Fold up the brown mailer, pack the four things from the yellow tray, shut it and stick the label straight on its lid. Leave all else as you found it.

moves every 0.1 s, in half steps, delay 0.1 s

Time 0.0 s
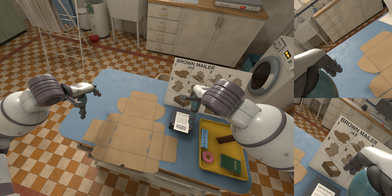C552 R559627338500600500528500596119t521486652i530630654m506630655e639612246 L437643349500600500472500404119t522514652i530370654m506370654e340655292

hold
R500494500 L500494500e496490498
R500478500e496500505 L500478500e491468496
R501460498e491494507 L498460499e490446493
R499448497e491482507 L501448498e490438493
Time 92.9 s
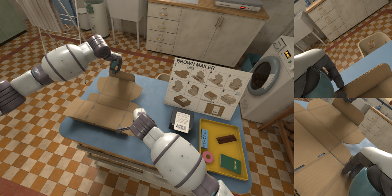C552 R498676340500600502498498600096t521500653i530616654m505616654e577624227 L461652422498600491472491404002t524458633i527427635m509445580e362613333

L618502475495500502500t501510500i499490500m500500508e593484507
L629500473495500502500t500510500i498490500m500500507e608482503
L627504472t500509500i499490500m500500506e609484499
L601530474496510500500
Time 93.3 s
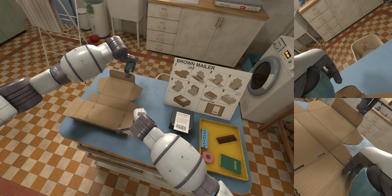C552 R498676340500600502498498600096t521500653i530616654m506616655e577625227 L481652416497599488472488405019t524470634i525415635m509446589e380611335

Rt504498501m499512501 L564566478494522499500t500503500
L525592483494522498500
L504594486497514497500
L493584491499506497500
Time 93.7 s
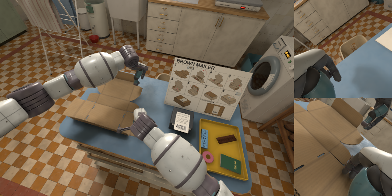C552 R498676340500600502498498600096t521500653i530616654m506616655e577624227 L496664410495599485461484409028t524475634i525408635m509445592e392613332

Rt504497500 L494564493
L497540497
Rt504496500
hold
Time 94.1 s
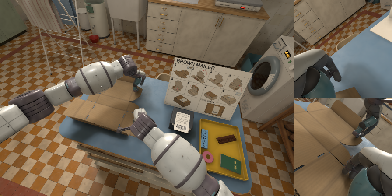C552 R498676340500600502498498600095t521500654i530616654m506616655e577624227 L495674408496599485460485410028t524475634i525408635m509445592e390620329

hold
L493502495e483498504
Rt500501500i500498500m500503500 L488498486
Rt499505501i500496501m500499500 L491498492
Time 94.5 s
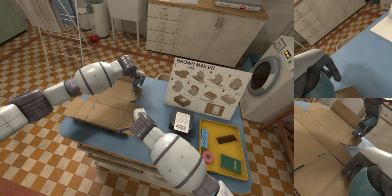C552 R498676340500600502498498600097t523499654i530616654m506616655e577625227 L494674406496599485460485410028t524475634i525408635m509445592e389620330

Rt499510501i499494501m500497500
Rt500509501 L503506503
hold
hold
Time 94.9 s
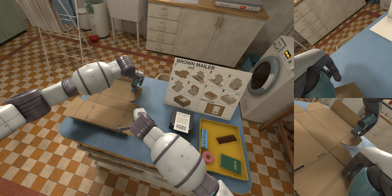C552 R497677340499600502499498600096t522498654i530614655m505616654e577625227 L493673405496599485460485410028t524475634i525408635m509445592e386621330

hold
L501504503
L501502503
Rt500508501i500497500
hold
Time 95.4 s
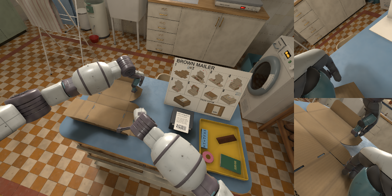C552 R497677340499600502499498600096t522498654i530614655m505616654e577625227 L493673405496599485460485410028t524475634i525408635m509445592e386621330

hold
L501506498
Rt500507500i500498500m500498501 L499508493
L498508490
Rm500499501 L498508488
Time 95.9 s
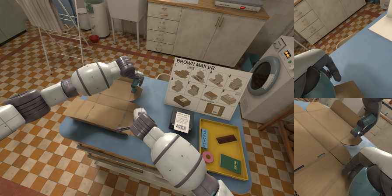C552 R498677340499600501499499600097t522498653i530614655m506616653e577625227 L493673404496599485460485410028t524475634i525408635m509445592e385621330

Rt500506501i500499500 L500508491
Ri500500501 L501508494
Rt500505500m500500501 L501504498
Rt500504500i500501500
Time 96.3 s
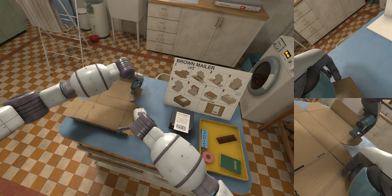C552 R497677340499600502499498600097t522498653i530614655m505616653e577625227 L492674401496599485460485410029t524475634i525408635m509445592e383623329

Li500501500
Rt500503501 Li500502500
L501504503
Ri500501500 L500496500
L498486495i500502500
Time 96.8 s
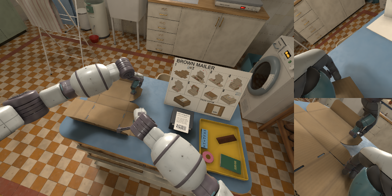C552 R498677340499600502499498600097t522498653i530614655m505616653e577625227 L492673401496599485460485410029t524475634i525407635m509445592e383623329

L499474493
L498468490
L497456486i500503499
L495444476i500504499e480480511
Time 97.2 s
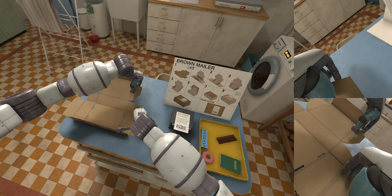C552 R498677340499600502499498600097t521498653i530614655m506616653e577625227 L491668400496599485460485410029t524475634i525407636m509445592e381621330

L492436468
L488432462
L488434453
L488440451
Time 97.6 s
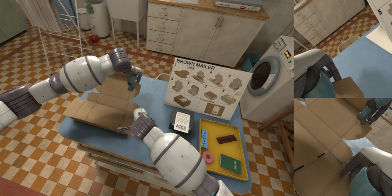C552 R497677340499600502499498600097t521498653i530614655m505616653e577625227 L489653391496599486460485410027t524475634i525410635m509445592e376618332

L492466468i499500500
L498488490
L501504503
hold
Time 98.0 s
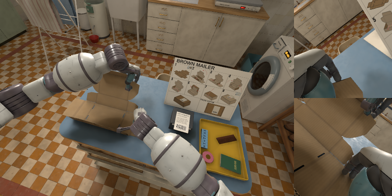C552 R497677340499600502499498600097t521498653i530614655m505616653e577625227 L487646385496599485460485410028t524475634i525409635m509445592e373617332

L501502498
L493482471i500500499e484494502
L484462441e471492503
L477456418e463498499
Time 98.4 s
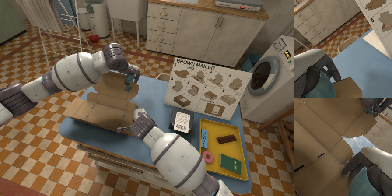C552 R498677340499600502499498600097t521497653i530614655m506616653e577625227 L486643381496599485460485410028t524475634i525408635m509445592e372616333

L475464406e467506496
L475478402e468512493
L475492402e471516492
L474506404i500501501
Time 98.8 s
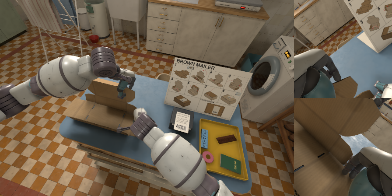C552 R498677340499600502499498600097t521498653i530614655m505616653e577625227 L480636361497599486460486410028t524475634i525408634m509445592e364617332

L475518406
L475528411
L477538416
L480548421e476532479
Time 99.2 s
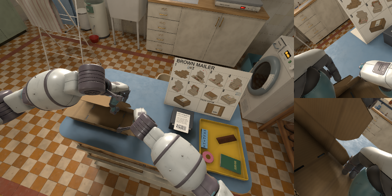C552 R497677340499600502499498600097t521498653i530614655m505616653e577625227 L475638344497599486459486410028t524475634i524408635m509445592e359623329

L481554428e476530479
L484556441
L487558449
L491552461
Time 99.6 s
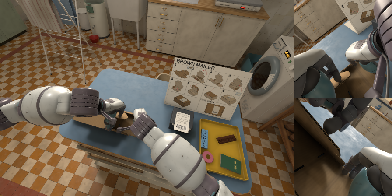C552 R497677340499600502499498600097t521498653i530614655m505616653e577625227 L470649327496599485460485410028t524475634i525409635m509445592e354630324

L491548470
L495540481
L497534486
L499524493i500501499
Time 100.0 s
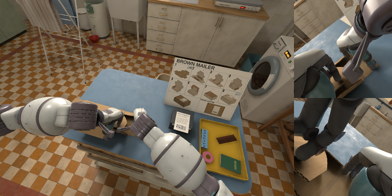C552 R497677340499600502499498600097t521498653i530614655m505616653e577625227 L468658320496599485460485410028t524475634i524408635m509445592e351636320

L499516497
L502508501
hold
hold
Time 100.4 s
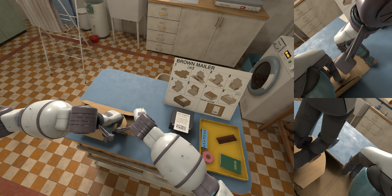C552 R497677340499600502499498600097t521498653i530614655m505616653e577625227 L468660319496599485460485410028t524475634i525409634m509445592e350637319

Li499501501
hold
hold
Li499500500
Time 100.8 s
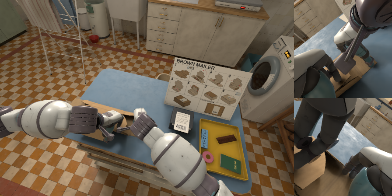C552 R497677340499600502499498600097t521498653i530614655m505616653e577625227 L468660319496599485460485410028t524475634i525409635m509445592e350637319

hold
hold
hold
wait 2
Li499499500
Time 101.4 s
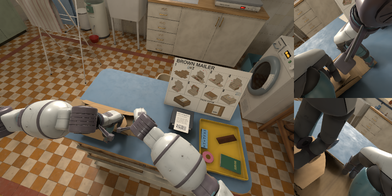C552 R497677340499600502499498600097t521498653i530614655m505616653e577625227 L468660319496599485459485410028t524475634i525409635m509445592e350637319

hold
hold
hold
hold
hold
hold
Li499499501
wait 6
Li499500500
hold
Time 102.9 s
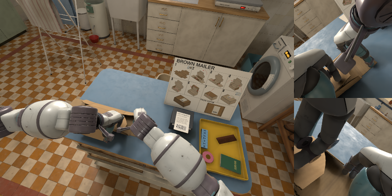C552 R497677340499600502499498600097t521498653i530614655m505616653e577625227 L468660319496599485459485410028t524475634i524408635m509445592e350637319

hold
L501500507
L506476522e506480516
L511450540
L518432558500500500500
L522432570
